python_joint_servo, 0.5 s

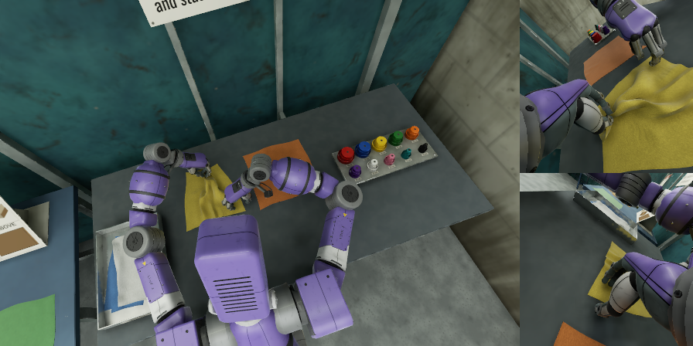R joints 127 43 -70 105 109 -75 -27, 500 -51 22, 0 -1 -100, 0 100 -1, 43, tips 15 17 125, 23 74 125, 6 76 125, -10 40 66. L joints 134 18 -75 45 114 -86 -60, 665 54 33, 0 0 -100, 0 100 0, 0, tips 19 -45 121, 23 -59 124, 3 -46 123, -10 -43 56. Torso joints 189. Base. Camera 91 -78 989, 46 -8 -88, -30 -95 -8
right.servo_j([2.220, 0.743, -1.228, 1.833, 1.897, -1.303, -0.472])
right.gripper.move(0.043)
right.move_thumb(0.015, 0.017, 0.125)
right.move_index(0.023, 0.074, 0.125)
right.move_middle(0.006, 0.076, 0.125)
right.move_ring(-0.010, 0.040, 0.066)
left.servo_j([2.346, 0.307, -1.316, 0.786, 1.990, -1.502, -1.054])
left.gripper.move(0.000)
left.move_thumb(0.019, -0.045, 0.121)
left.move_index(0.023, -0.059, 0.124)
left.move_middle(0.003, -0.046, 0.123)
left.move_ring(-0.010, -0.043, 0.056)
torso.move(0.189)
base.move(0.000, 0.000, 0.000)

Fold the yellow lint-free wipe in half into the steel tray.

right.servo_j([2.247, 0.657, -1.229, 1.796, 1.876, -1.305, -0.417])
right.gripper.move(0.045)
right.move_index(0.023, 0.076, 0.126)
right.move_ring(-0.010, 0.041, 0.066)
left.move_thumb(0.017, -0.058, 0.115)
left.move_index(0.022, -0.053, 0.122)
left.move_middle(0.006, -0.039, 0.119)
